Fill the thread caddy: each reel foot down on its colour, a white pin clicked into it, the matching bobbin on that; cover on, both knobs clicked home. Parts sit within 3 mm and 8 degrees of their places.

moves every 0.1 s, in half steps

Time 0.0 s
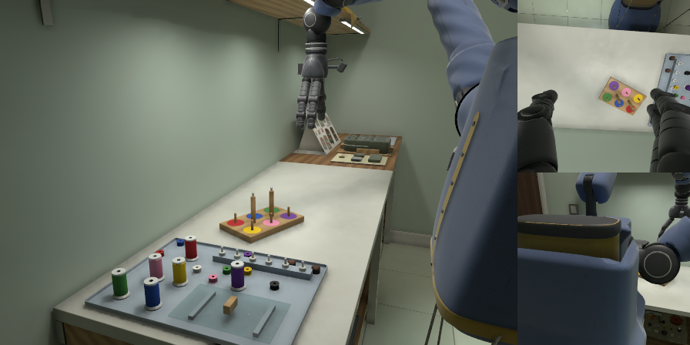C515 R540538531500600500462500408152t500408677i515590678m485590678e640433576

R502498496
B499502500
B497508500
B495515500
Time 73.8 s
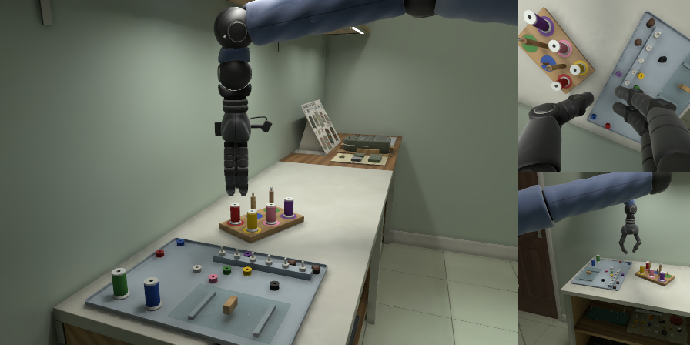C515 R485571476500600500498500400033t500472677i515527678m485527679e592461477

R439500401500536500500e424482473
R439502401499536502500e426494474
R439506399499536502500e430508476
R441510400499536502500e426516474
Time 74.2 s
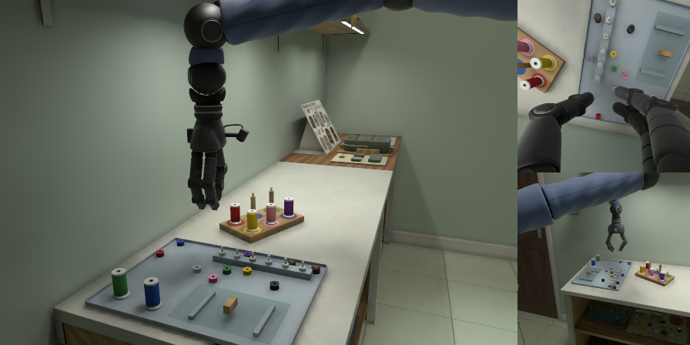C515 R472573456500600501473501404033t500472677i515527678m485527679e577458471

R440514402499536502500e425518471
R438516403499536502500e424520469
R440520402499538502500e420518463
R441522404499538502500e420498454
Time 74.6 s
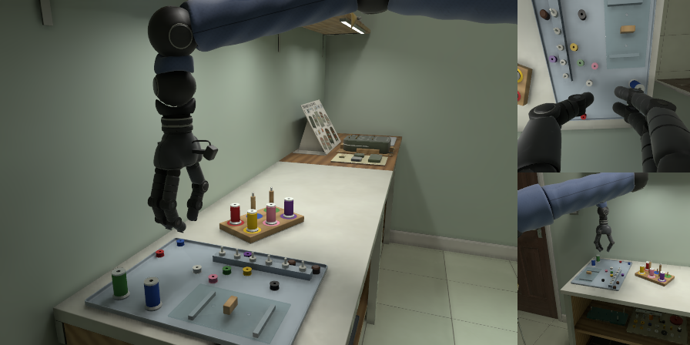C515 R459577436500600500448500415033t500472677i515527678m485527679e561460464

R446524409499538502500e422500453
R450522419499536502500e433514459
R461524435497532501500e446528470
R473524453499528502500
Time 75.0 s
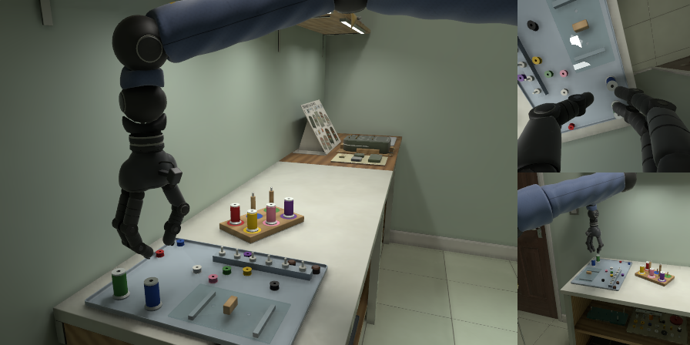C515 R449583421500600500428500430033t500472677i515527678m485527679e546461456

R483520469499524502500
R493518482500514500500
R500514491500506500500
R502508496
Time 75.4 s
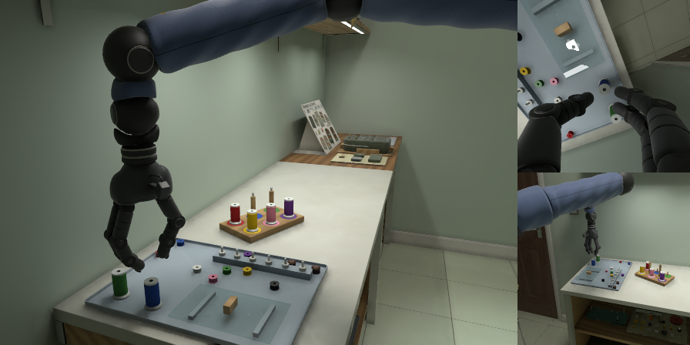C515 R447587418500600500422500437033t500472677i515527678m485527679e543465454

R503504499
hold
hold
hold
R502506496
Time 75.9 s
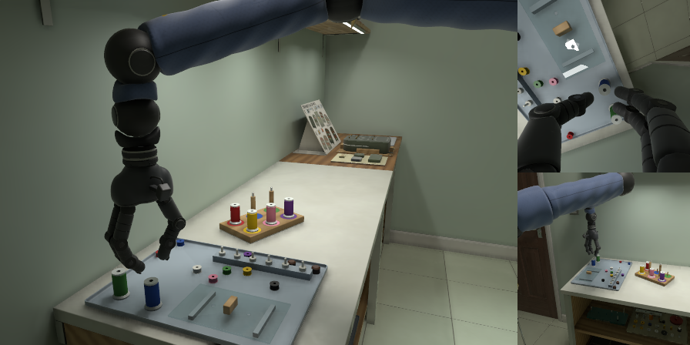C515 R447588418500600500422500437033t500472677i515527678m485527679e543465454

R502518496
R503534497
R503542499
R501542498
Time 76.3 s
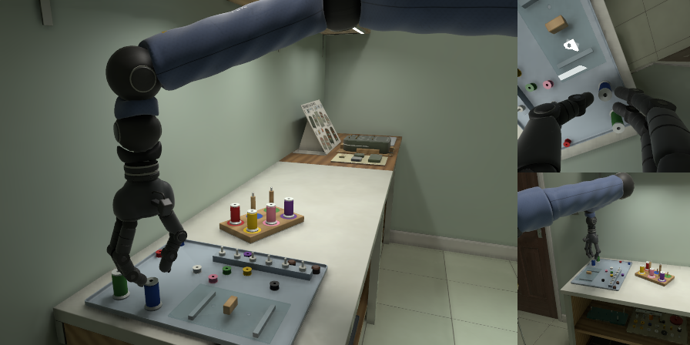C515 R447596418500600500422500437033t500472677i515527678m485527679e542469454

R501538498e494524499
R502526496e493516497
R502516496
hold
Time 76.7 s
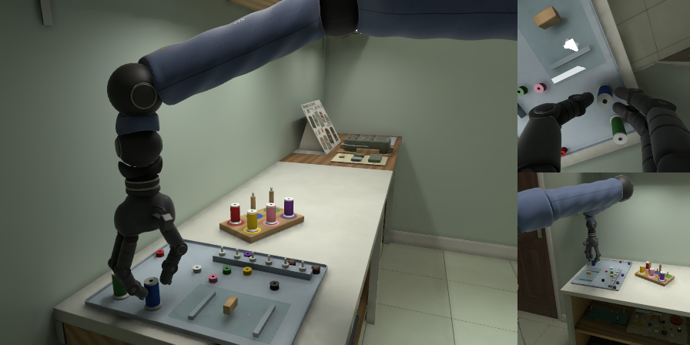C515 R447601418500600500422500437033t500472677i515527678m485527679e540473453

hold
hold
R501498498t500505500i500494500m500494500
hold
Rt500505500m500494500
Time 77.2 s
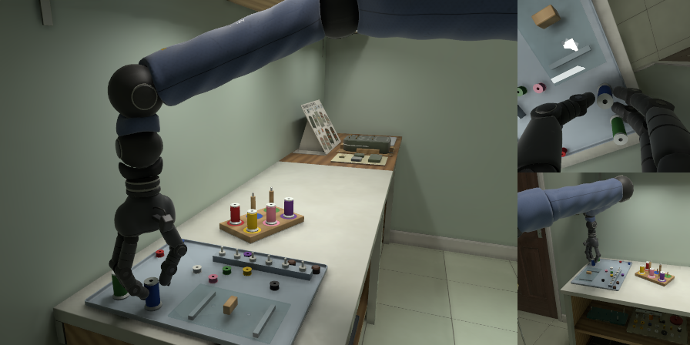C515 R447602418500600500422500437026t500475677i515524678m485523679e541473454

Rt500505500i500494500m500494500
Rt500505500i500494500m500494500
Rt500502500i500498500m500494500
Rt500503499i500497499m500497499
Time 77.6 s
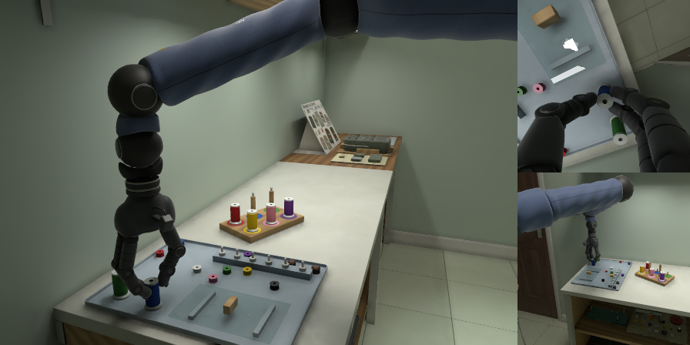C515 R447601418500600500422500437019t500478677i515520679m485518679e541473454

Rt500507497i500494497m500495497
Rt500512495i500491496m500493496
Rt500509496i500493497m500494497
Ri500494498
